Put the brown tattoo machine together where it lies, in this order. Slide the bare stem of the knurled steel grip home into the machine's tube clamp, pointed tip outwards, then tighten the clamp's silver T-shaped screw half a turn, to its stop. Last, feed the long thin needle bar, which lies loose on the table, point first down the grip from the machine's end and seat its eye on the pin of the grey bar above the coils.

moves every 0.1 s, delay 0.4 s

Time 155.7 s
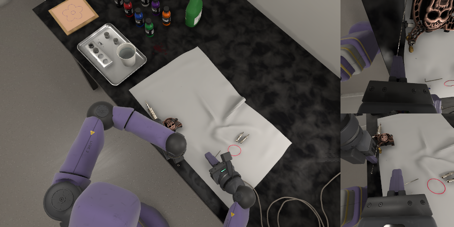C571 R533743301454547575585500553000e533733215 L505756304498600508590498543000e454697317

L499498499
hold
hold
hold
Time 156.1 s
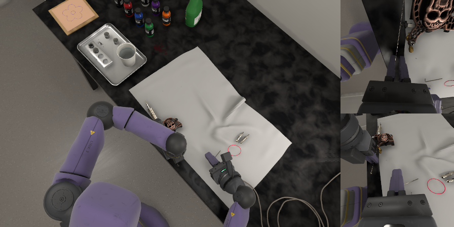C571 R533743301454547575585500553000e533733215 L505756304498600508590498543013e454697317

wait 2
L501497495
L503495491
L505497485498500499500
L506499481496500499500
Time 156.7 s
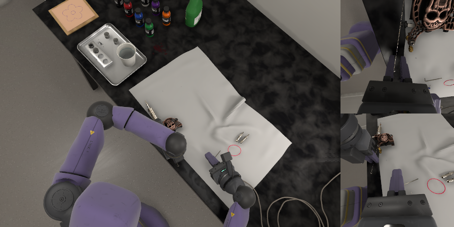C571 R533743301454547575585500553000e533733214 L505755304498600508590498543013e454697317

L507500481495500499500
L506501482496500499500
L503502487497501499500
L501502493
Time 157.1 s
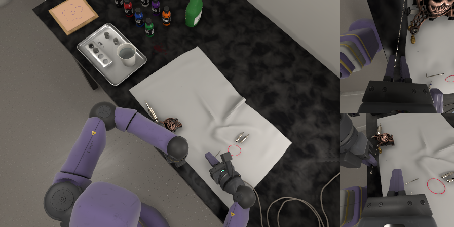C571 R533743301454547575585500553000e533733214 L508754299499600505590499543013e457697316

L500501497
hold
hold
L499501499
